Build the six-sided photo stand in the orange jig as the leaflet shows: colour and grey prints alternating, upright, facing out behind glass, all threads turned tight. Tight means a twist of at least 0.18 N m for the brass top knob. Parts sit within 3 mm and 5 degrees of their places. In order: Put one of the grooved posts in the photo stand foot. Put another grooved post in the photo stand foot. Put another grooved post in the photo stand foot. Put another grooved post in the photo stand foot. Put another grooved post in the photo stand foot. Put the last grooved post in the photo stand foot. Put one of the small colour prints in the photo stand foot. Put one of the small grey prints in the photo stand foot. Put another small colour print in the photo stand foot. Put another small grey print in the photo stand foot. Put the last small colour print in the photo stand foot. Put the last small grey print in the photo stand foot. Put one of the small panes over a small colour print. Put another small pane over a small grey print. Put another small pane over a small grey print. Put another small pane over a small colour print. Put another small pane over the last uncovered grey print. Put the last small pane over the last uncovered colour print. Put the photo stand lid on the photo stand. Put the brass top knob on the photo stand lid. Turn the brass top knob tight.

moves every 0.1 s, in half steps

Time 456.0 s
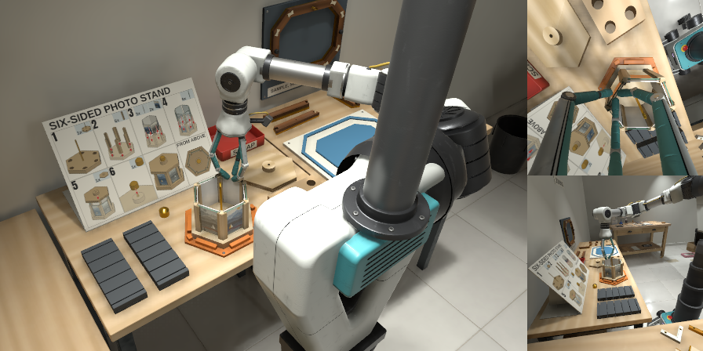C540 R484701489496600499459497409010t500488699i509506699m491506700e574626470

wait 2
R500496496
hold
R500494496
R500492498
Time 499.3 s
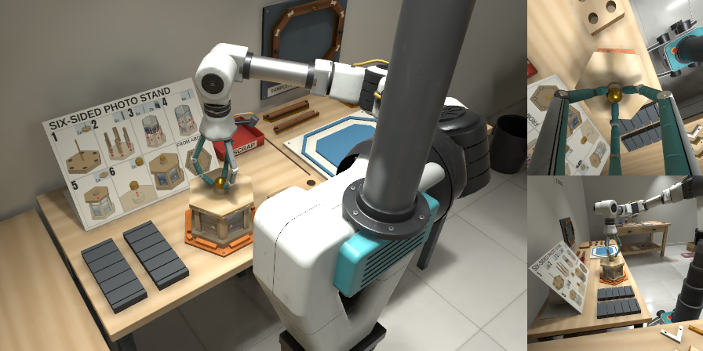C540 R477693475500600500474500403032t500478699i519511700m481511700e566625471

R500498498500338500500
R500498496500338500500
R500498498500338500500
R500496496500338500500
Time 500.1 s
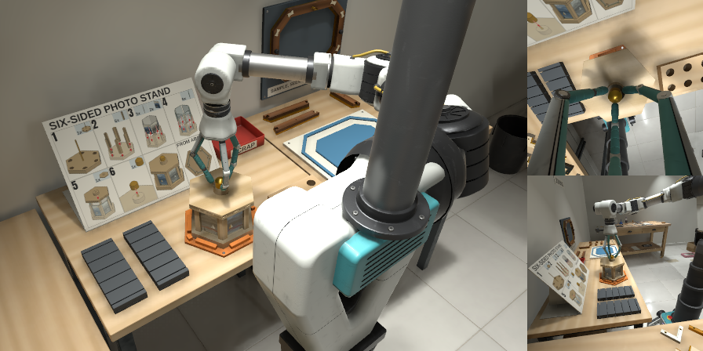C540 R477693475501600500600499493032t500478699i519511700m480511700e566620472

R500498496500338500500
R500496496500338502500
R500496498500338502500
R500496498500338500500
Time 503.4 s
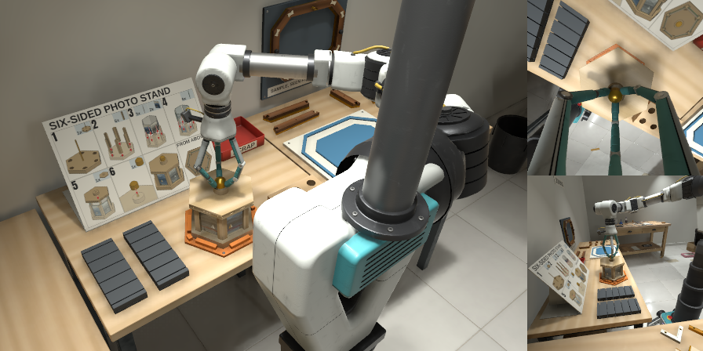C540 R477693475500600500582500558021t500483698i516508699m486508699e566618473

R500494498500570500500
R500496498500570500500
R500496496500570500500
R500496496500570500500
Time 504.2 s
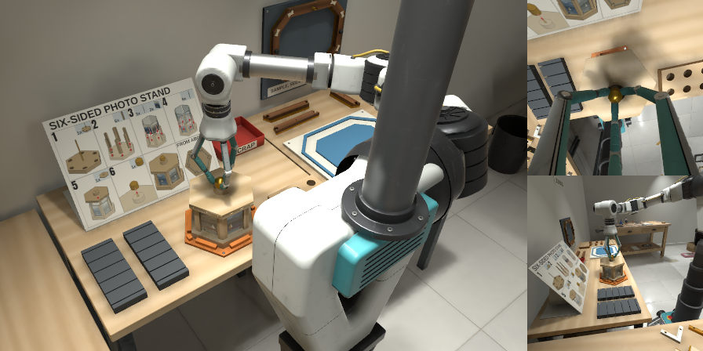C540 R477694475500600500599500485021t500483698i515509699m485508699e566620472

R500496496500570500500
R500496496500570500500
R500494496500570500500
R502494498502570500500
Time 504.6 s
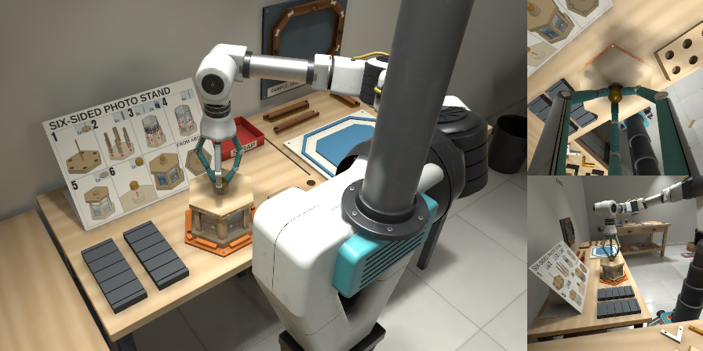C540 R477694475500600500586500449021t500483698i515509699m485508699e566621472

R502494498502570500500
R500494498502570500500
R500494498500570500500i468484485m531483485
R500496496500570500500
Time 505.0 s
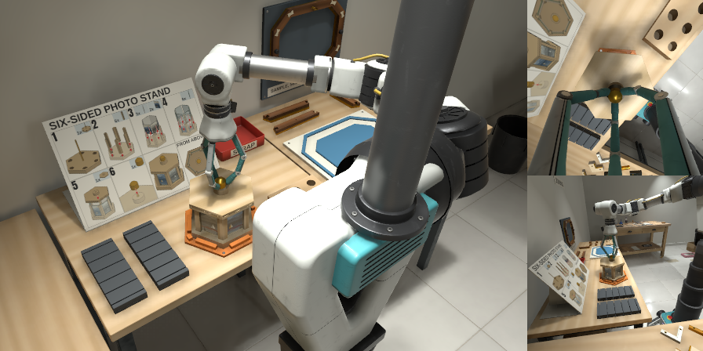C540 R477694475500600500564500424021t500483698i515509699m485508699e566622472

R500496496500570500500
R500494496500570500500
R500494496500570500500
R500494496500570500500
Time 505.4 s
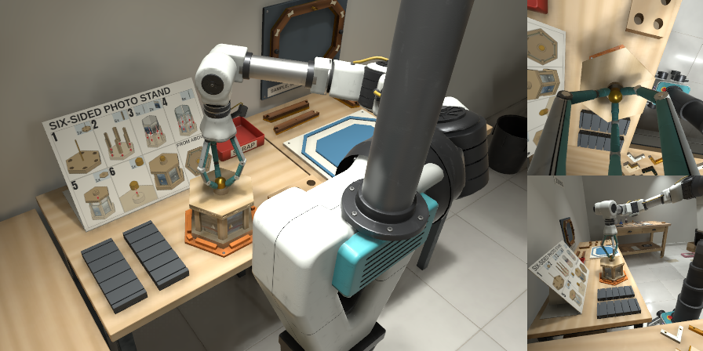C540 R477694475500600500531500405021t500483698i515509699m486508699e566624471

R500494496500570500500e502498500
R500494496500570500500
R500494496500570500500
R500494496500570500500
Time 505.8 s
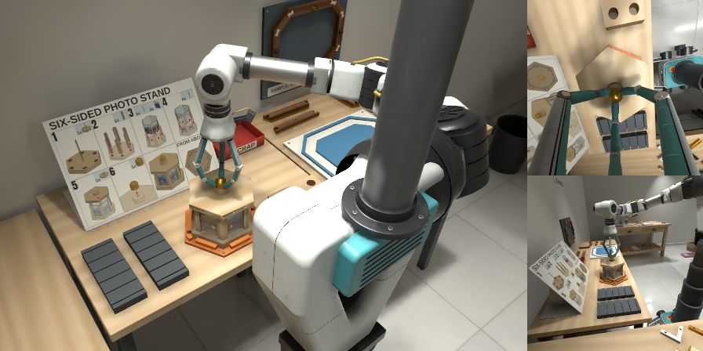C540 R477694475500600500489500401021t500483698i515509699m486508699e566624471

R500494496502570500500
R500494496502570500500
R500494496502570500500
R500494496500570500500i468485485m529481485
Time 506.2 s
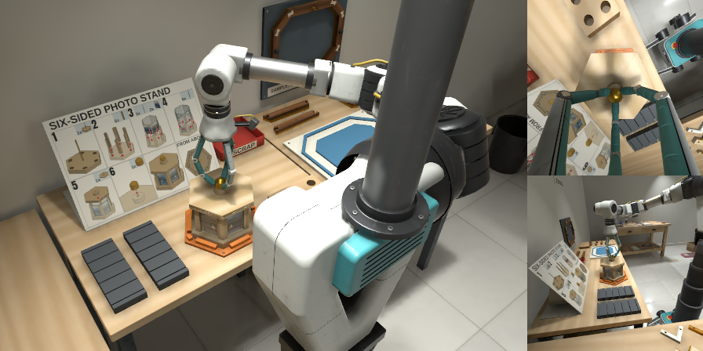C540 R477694475500600500452500412021t500483698i516508699m486509699e566625471

R500494496500570500500
R500494496500570500500
R500494496500572500500
R500494496500572500500i467486485
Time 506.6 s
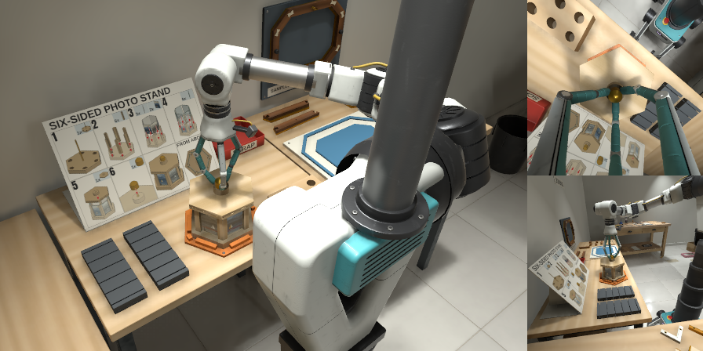C540 R477694475500600500423500436021t500483698i516507699m487509699e566627470

R500494496500564500500
R500494496500550500500i466488485m527479486
R500494496500536500500
R500494496500528500500i464489485m526478486
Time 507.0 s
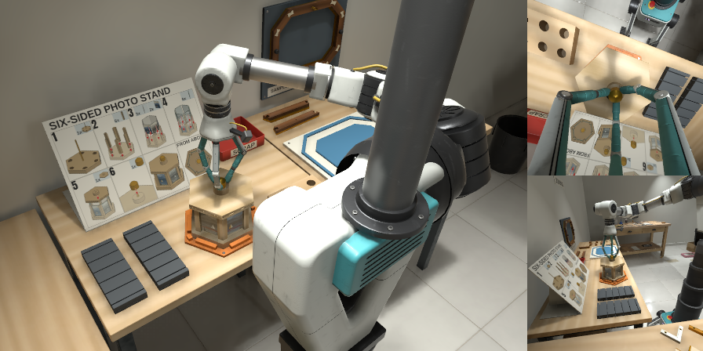C540 R477694475500600500409500458021t500483698i517507699m487510699e566628470

R500496496500500500500
hold
Rt501522492i464490485m525477486
hold
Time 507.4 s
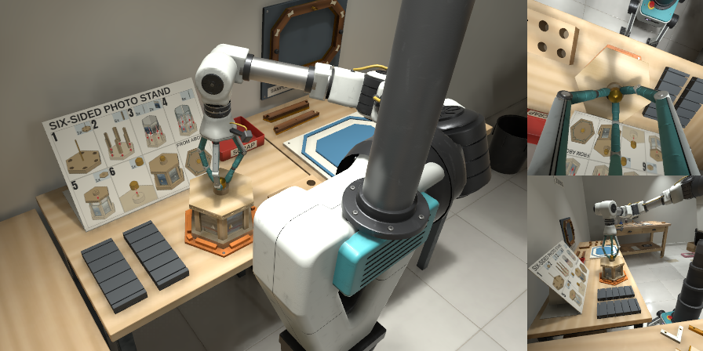C540 R477694475500600500409500458021t500483698i516507699m487509699e566628470

hold
hold
R500496496502504500500
R500496496500508500500t501522492i464490485m526477486
hold
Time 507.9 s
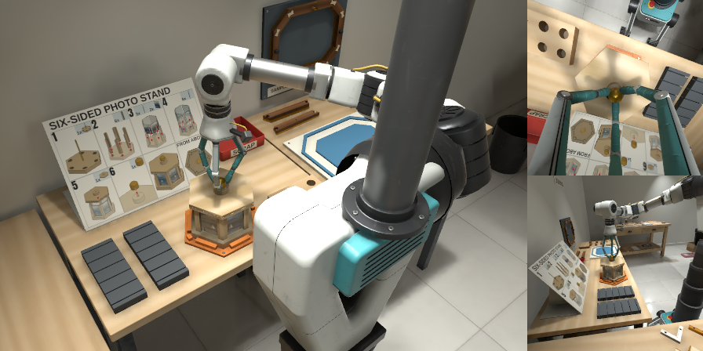C540 R477694475500600500409500458021t500483698i516507699m487509699e566628470

R500496496500506500500
hold
Rt501522492i463491484m525476486
hold
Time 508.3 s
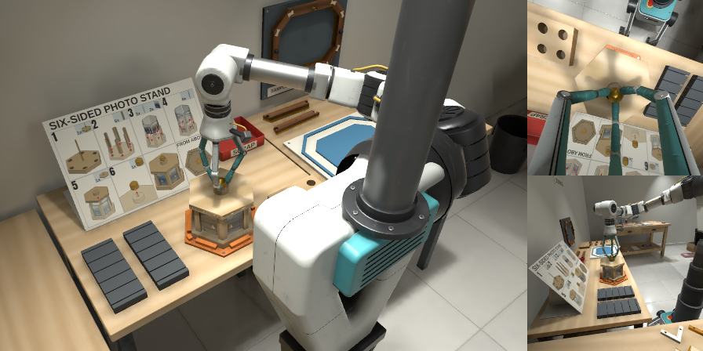C540 R477694475500600500408500460021t500483698i516508699m486509699e566628470

hold
Rt500511496i481495493m513488494
R500494498t500500501i500499500m501500500
Rt500499500i501500500m499501500
Rt500499500i501501500
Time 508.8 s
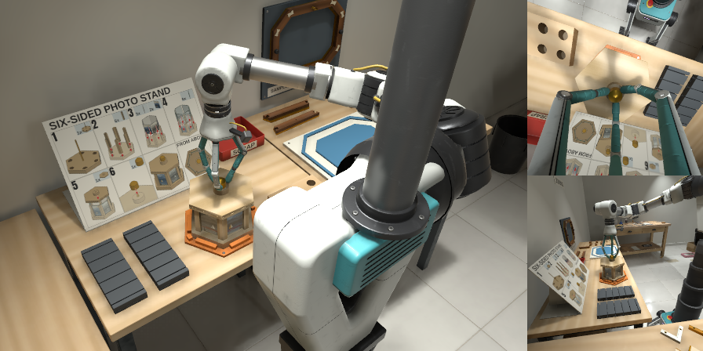C540 R477693475500600500408500460025t500481699i518508699m485510700e566628470

Rt500499499i501502499m498500499
Rt500498500i501502500m498500500
Rt500490500i507505500m491504500
Ri506505500
R500498496t500494500
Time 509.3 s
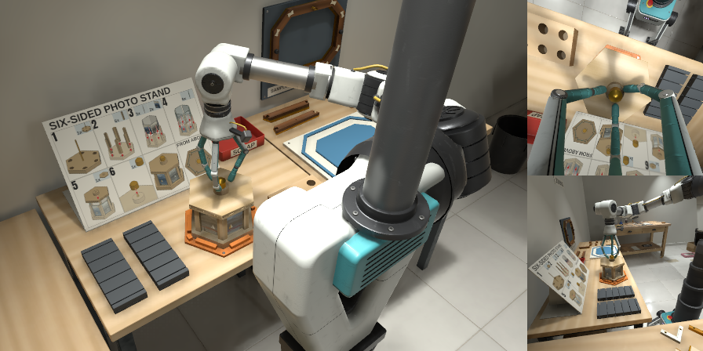C540 R477693475500600500408500461042t500472699i524513699m477514699e566628470

hold
R500500496
hold
hold
hold
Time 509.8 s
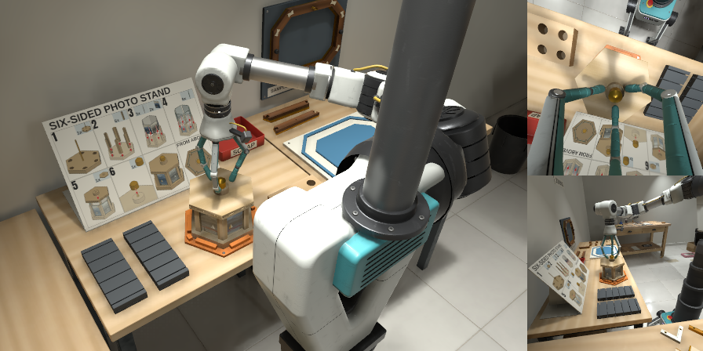C540 R477694475500600500408500461045t500471699i525514699m475515699e566628470

R500468496t500496500i503502500m496502500
R502436496t500491500i508505500m491505500
R516394497t500488500i510506500m489506500
R532370499
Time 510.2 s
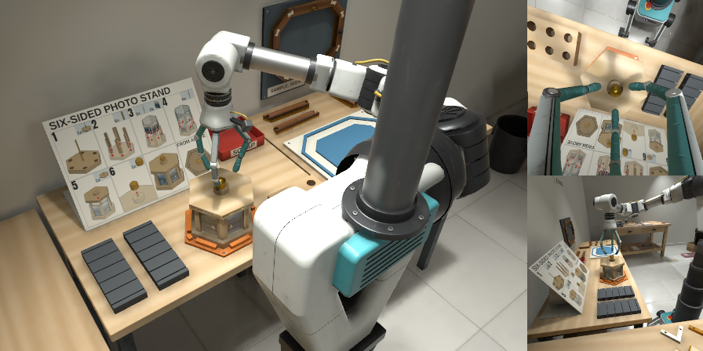C540 R478686475500600500408500461062t500462699i532518699m468519699e566625471

R550366500
R558378499m499500500e549430514
R556402497e548436510
R546426498e546436508
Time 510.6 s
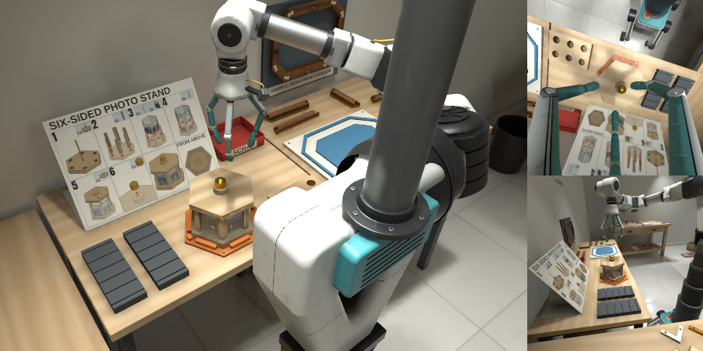C540 R486667475499600500408500461070t500458699i535520699m464521699e572615473

R530454497
hold
hold
hold
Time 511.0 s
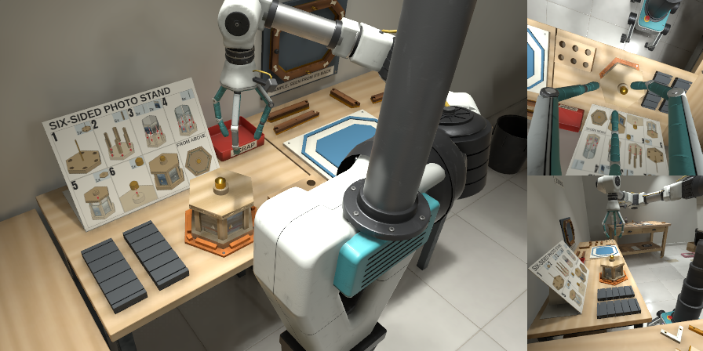C540 R490661475500600500408500461070t500458699i535520699m464521699e576610473

hold
hold
hold
hold
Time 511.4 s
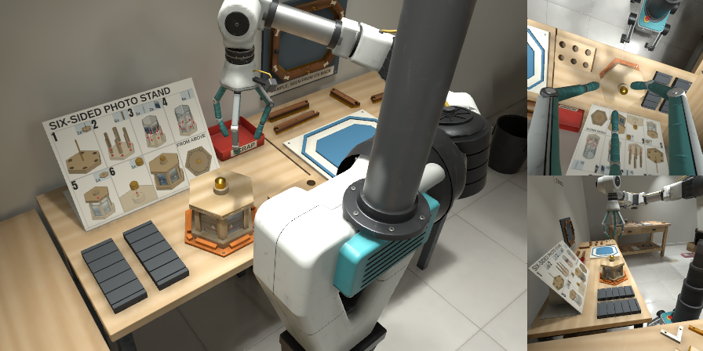C540 R490661475500600500408500461070t500458699i535520699m464521699e576610473

hold
hold
hold
hold
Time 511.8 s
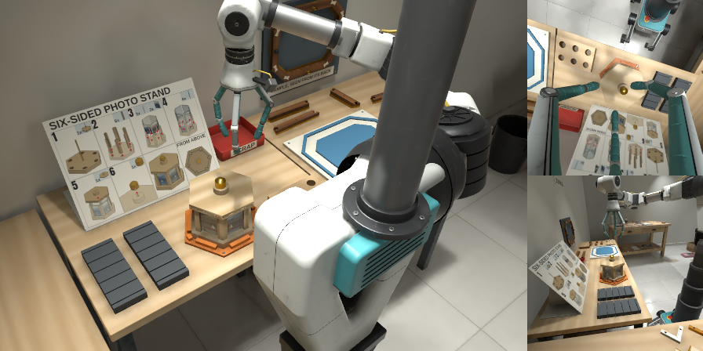C540 R490661475500600500408500461070t500458699i535520699m464521699e576610473

done
